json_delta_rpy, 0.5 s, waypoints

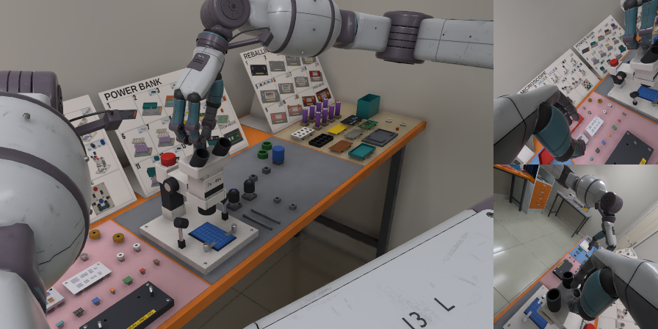R 719 128 262, 5 3 -100, -18 98 2, 17, tips 21 39 153, 30 78 154, 6 75 154. L 726 419 224, 0 0 -100, -94 33 0, 42, tips 21 -27 153, 30 -89 155, 6 -89 154. Base. Camera 129 645 608, 59 -66 -47, -75 -66 -2

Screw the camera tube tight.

{"right": {"position": {"x": -0.7, "y": -0.4, "z": -0.2}, "rotation": {"roll": 0.9, "pitch": 0.2, "yaw": -19.2}, "grip": 0.01, "thumb": {"thumb_x": 3.7, "thumb_y": 23.1, "thumb_z": -8.0}, "index": {"index_x": -0.1, "index_y": -15.0, "index_z": -5.0}, "middle": {"middle_x": 1.0, "middle_y": -7.9, "middle_z": -3.0}}, "left": {"position": {"x": -0.1, "y": -1.1, "z": 1.1}, "thumb": {"thumb_x": -0.1, "thumb_y": -0.3, "thumb_z": 0.0}}, "base": {"forward": 0.2, "left": 0.3, "turn_left": 0.0}}
